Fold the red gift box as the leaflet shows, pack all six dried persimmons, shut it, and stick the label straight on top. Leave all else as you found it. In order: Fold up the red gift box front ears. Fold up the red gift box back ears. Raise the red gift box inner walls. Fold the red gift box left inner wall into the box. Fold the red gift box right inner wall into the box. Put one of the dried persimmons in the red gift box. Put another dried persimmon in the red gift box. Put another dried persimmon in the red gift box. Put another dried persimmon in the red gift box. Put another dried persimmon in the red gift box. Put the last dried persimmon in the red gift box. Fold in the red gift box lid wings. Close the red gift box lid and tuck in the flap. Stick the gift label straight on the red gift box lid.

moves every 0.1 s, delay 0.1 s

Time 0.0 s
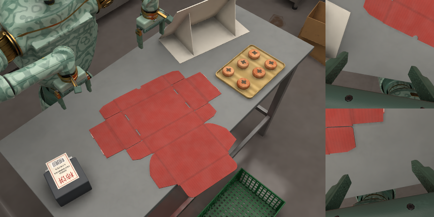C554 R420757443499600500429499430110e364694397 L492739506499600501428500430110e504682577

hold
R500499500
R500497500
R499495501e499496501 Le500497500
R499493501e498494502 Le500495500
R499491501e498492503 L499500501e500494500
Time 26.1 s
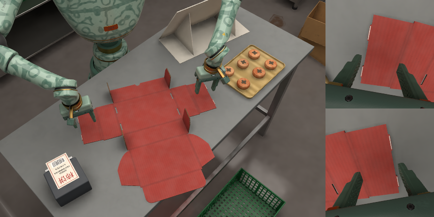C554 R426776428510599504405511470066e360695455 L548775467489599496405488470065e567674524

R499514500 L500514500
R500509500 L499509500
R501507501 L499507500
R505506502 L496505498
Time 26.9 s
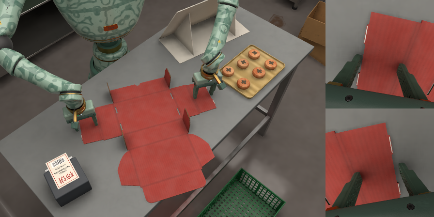C554 R427782428506600502405507470067e364699456 L546781466492600497405491469066e564679520

R514474505503500489500 L491472497497500509500
R518465506503500488500e488486498 L484464495496500510500
R522467509504500489500 L477467494496500510500
R526476510504499491500 L474476493497500509500
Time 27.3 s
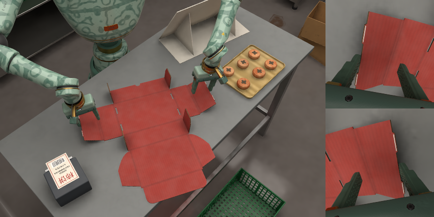C554 R431771429516599505406517470068e360696455 L543770465484599494406483470067e567674524

R523485509504500491500 L478486493498501509500
R504495503505500486500 L498496500497500514500
R481507495506500481500 L520507507495500518500
R470521492507500479500 L530521511493500520500
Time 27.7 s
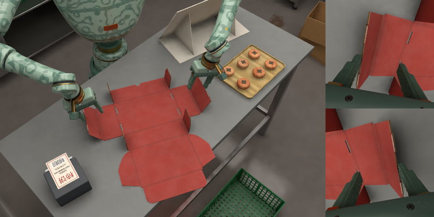C554 R434766430529595510409531471066e358693455 L540765464470595491410469471065e569673527

R473527492506500480500 L526527510493500519500
R486523496504500484500 L513522505494500516500
R500511500503501489500 L500511500496500511500
R512502504502501493500 L488502496497500507500
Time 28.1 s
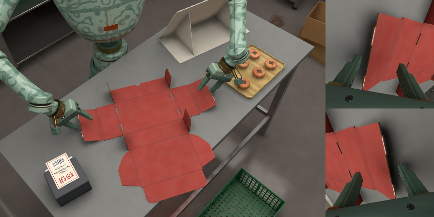C554 R426775428551584517420554475066e349700463 L548774467448584483420445474065e569685534

R519496507501500496500 L481497494498500504500
R520486507501500496500 L480486494499500503500
R518476506501500496500 L482476495499500504500
R517471506501500496500 L483471495499500504500
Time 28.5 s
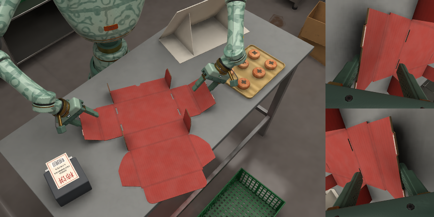C554 R433772430557580519424560477066e351702464 L541771464443580482424440476065e568687534

R517471506 L482471495499500503500
R520472506 L480472494
R523473507 L477473493
R527475509 L473475492
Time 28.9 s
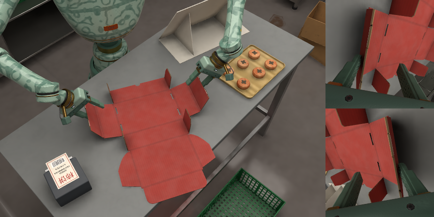C554 R441760432559578519425562477066e350698461 L533759462441578481426437476065e571682536

R530478511 L469477491
R536481513 L464481489500500500500
R541485514500500501500 L460486487500500499500
R544493514499500503500e534498486 L456493486501500497500
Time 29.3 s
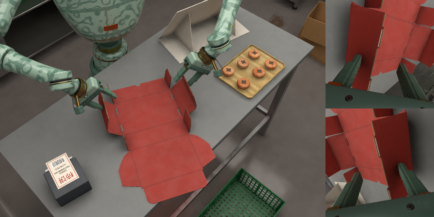C554 R454751437559579519425562477066e356696457 L520750458441578481425438476065e570677533

R543499514499500503500e537499488 L456498486501500497500
R528501509499500502500 L471500491
L489500497500500499500
hold
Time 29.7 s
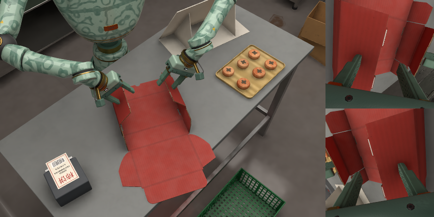C554 R468750441555581518422558476065e370696453 L506749453444581482423441475065e566676523

hold
hold
R477488491499500503500 L525489507501500497500
R455478483498500507500 L550479514502500493500e515478522
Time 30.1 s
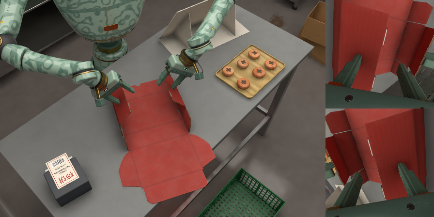C554 R468750441555581518422558476065e370696453 L506749454445581482423442475065e566675523

R446480481496500511500 L558480518503500489500
R451491485496498512500 L550490518504500488500
R475497492495493510500 L528498517505500490500
R500499499494487508500 L505502518505500492500
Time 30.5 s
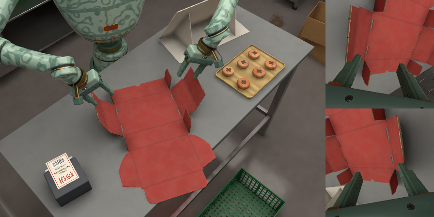C554 R447744433543589514415545472066e358687452 L528743460457589485415455473065e572667532

R518500506492480508500 L489502522505500493500
R525501509490475508540 L483503528506500493500
R532506512489471505540 L479504533507501492500
R537512513489470502530 L477506535507501492460
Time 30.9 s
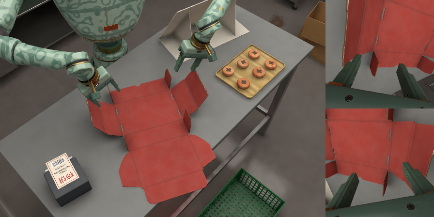C554 R455744436529595514425531442096e368685449 L523744470467594493411466470065e572664533

R540517513489470500500 L476510536507501493460
R542519514489469498500 L476512536507501494460e498497493
R543521515490469497500 L476514536506501496475e496499490
R543522515490469497500 L476516534506501497500e495503488
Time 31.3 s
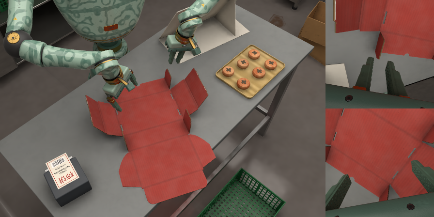C554 R472752441524597511459520411110e386689448 L513748485476597502408478468007e572663532

R542523515490469497500 L479522531505500497500e494512488
R541524514490470497500 L482527526505500497500e493516486
R534534512492471496500 L488529516
R526543509493473495500 L495529506
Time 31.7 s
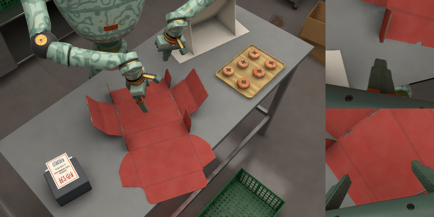C554 R489762447523597509503508400110e405696454 L505758497480598509407484467000e569667526

R516542505494479495500 L499525501
R509533503496486496500 L499519500
R504522501498493498500 L499515499
R501513500 L500513499
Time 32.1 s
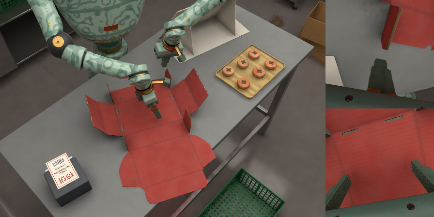C554 R496777449525596510530502405110e414704462 L505768498480598509407484467000e567674524

R500508500 L501512499
R500507500 L500511499
R500507500 L499512500
R499507500 L500511499
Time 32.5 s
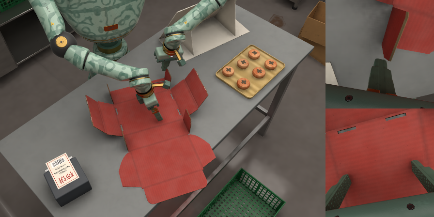C554 R496781449526596509531501405110e416705464 L505773497480598509407484467000e566677523

R499508501 L501507497
R499510501 L502502495
L502500496
hold
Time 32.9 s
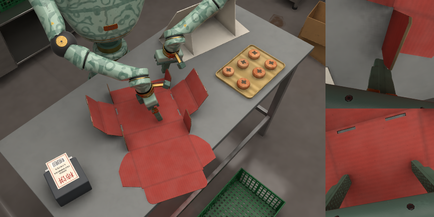C554 R496781449526596509531500405110e417705465 L505776497480598509407484467000e565679522

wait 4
L501500499
hold
hold
L501492495
L502484490
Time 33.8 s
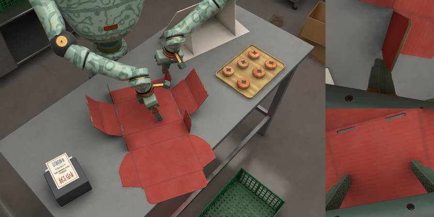C554 R496781449526596509531500405110e417705465 L505776496481598509407484467000e565679522

L503481487
L504482487
L506481483
R499510501 L508481478
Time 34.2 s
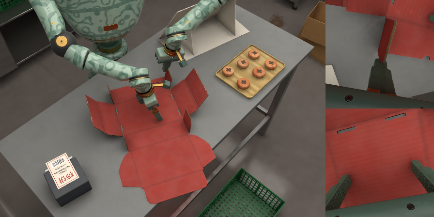C554 R496781449526596509531500405110e417705465 L506768492480598509407484467000e566674521

L510484472
L511488468
L512492466
L511497466
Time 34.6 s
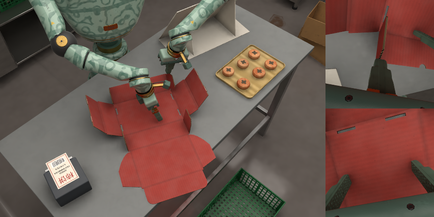C554 R496781449526596509531500405110e417705465 L509761481480598510407484467000e565670519

L511503467
L509507468
L508509472
L507507475
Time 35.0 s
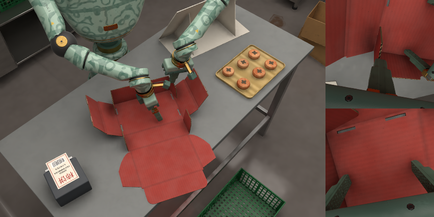C554 R496781449526596509531500405110e417705465 L513762469480598510407484467000e561671514

L508493479495500498500e497493495
L509478477489500496500
L515478462484499495500
L520488446482499494500
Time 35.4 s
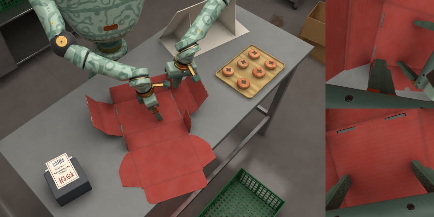C554 R496781449526596509531500405110e417705465 L516757459484599500406484469000e560669512

L523497435481500494500
L523501431481500494500
L524502430480499494500e480514481
L523506434481499494500e477517481
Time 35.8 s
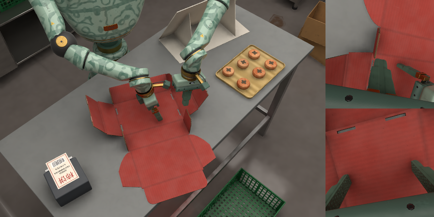C554 R496781449526596509531500405110e417705465 L526756432492596474405484472000e556671507

L517524450485500495500e474527483
L510542469491500497500
L504547486495499498500
L501540497
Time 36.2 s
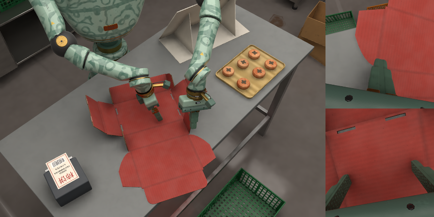C554 R496781449526596509531500405110e417705465 L532767414497591458404485475000e545682500

L499524503
L499507505
L498493508
L497486512
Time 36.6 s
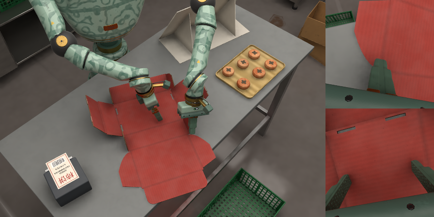C554 R496781449526596509531500405110e417705465 L531774415498590457404486474000e541689500

L496484515502501501500
L496483515503501501500
L495482517504500502500e515480505
L493482521505500502500
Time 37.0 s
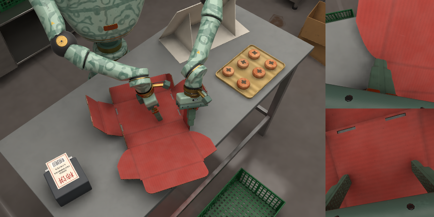C554 R496781449526596509531500405110e417705465 L529767421497591458404486474000e548682503

L492485525506500502500
L490491531507500502500
L489496532507500502500
L489501532507501502500
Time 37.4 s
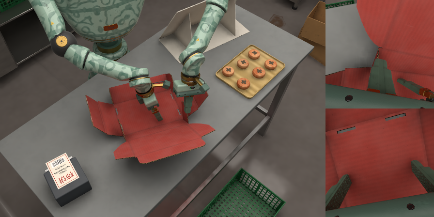C554 R496781449526596509531500405110e417705465 L526760432495593464405485473000e555674507

L489505531507501502500
R498508500 L490508530506500502500
R494494499500500502500 L490511526505500502500
R489475497499500504500 L491513522505500502500
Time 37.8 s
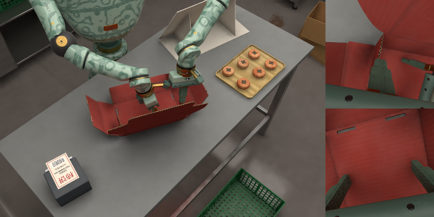C554 R496781449526596509531500405110e417705465 L522761444493596471405485472000e559672511

R486454496499500504500e482477476 L494509514
R481445496499500505500
R466453499498500507500
R451466503498500508500
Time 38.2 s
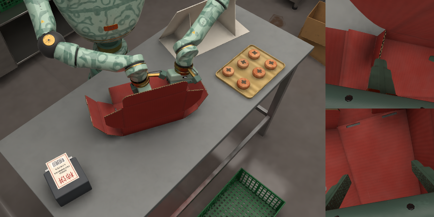C554 R489763448519598506531500405110e409698456 L520764448492596474405484472000e560673513

R440481507498500509500
R435489509498500509500
R436496509498500509500
R443502508499500508500
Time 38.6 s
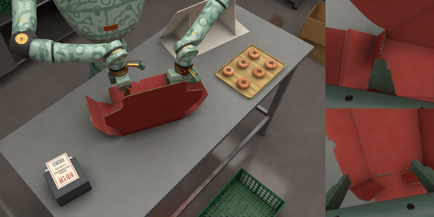C554 R464755450508600502531499405110e391691449 L520764448492596475405484472000e560673513

R462513505500500506500
R482520500500500504500
R498517489
R506509478
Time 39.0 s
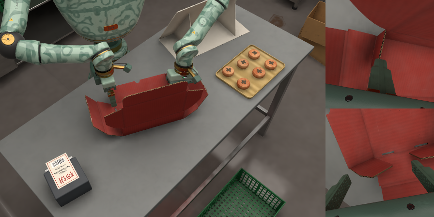C554 R451761451501600501531501405110e380691449 L520764448492596475405484472000e560673513

R509502474
R509499475
R509500478 L500503500
R509504480499500500490
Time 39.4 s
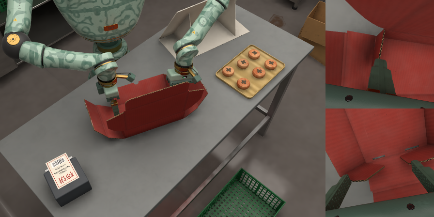C554 R455762441501600502531502405110e384691449 L520764449492596474405484472000e560673513

R507507484
R505509489499500499483
R503510492
R502509494
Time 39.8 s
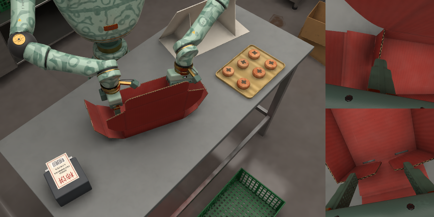C554 R458763435501600503531502405083e388692449 L520764449492596475405484472000e560673513

hold
R500508498
hold
hold
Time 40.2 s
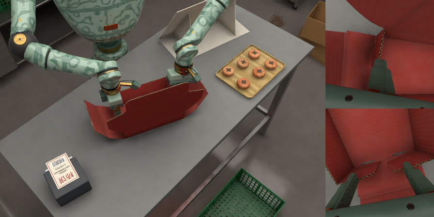C554 R458763435501600502531501405082e389692450 L520764449492596474405484472000e560673513

R499509497499498500500
R499510496499497500494
R499511496500500500500
R500511498501503500491
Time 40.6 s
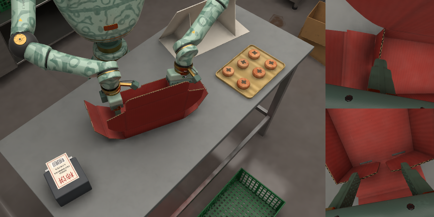C554 R458764434502600501533500406075e389692450 L520764449492596474405484472000e560673513

R500512499501503501500
R500511500500503501495
hold
hold
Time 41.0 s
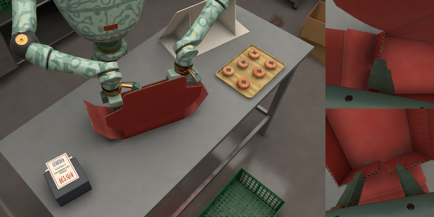C554 R459765433501600500529500404059e390693450 L520764449492596475405485472000e560673513

R498509500
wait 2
R498507499501497500500
R498505498501495500518
R499506499501498500500
R500510501501502500491
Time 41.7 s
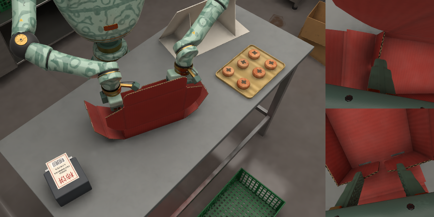C554 R459764433502600500532500405075e390692450 L520764449492596475405484472000e560673513

R500511501501503500500
R499509501501503500495
hold
R499508501
